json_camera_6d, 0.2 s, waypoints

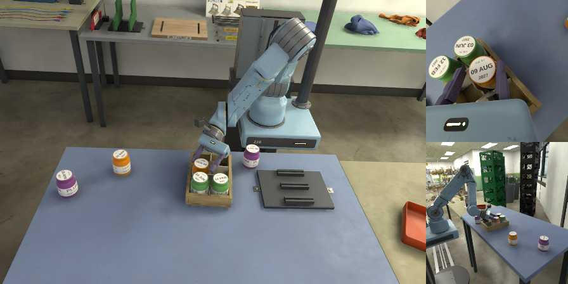R -54 57 1073, -53 78 -33, -83 -39 40, 59. Camera 803, 7 -78 -63
{"arm": {"position": [-0.054, 0.057, 1.073], "rotation": [-0.182, -0.482, -0.857, -0.831, -0.390, 0.396], "gripper": 0.059}}

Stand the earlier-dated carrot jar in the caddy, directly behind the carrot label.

{"arm": {"position": [-0.057, 0.040, 1.061], "rotation": [-0.183, -0.482, -0.857, -0.831, -0.390, 0.396], "gripper": 0.059}}
